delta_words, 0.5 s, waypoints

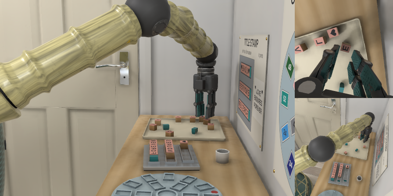R 220 293 1253, 0 100 -1, 77 -1 -64, 30. Camera 1150, 0 18 98, 100 1 0

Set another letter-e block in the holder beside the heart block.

R down 23 away 3
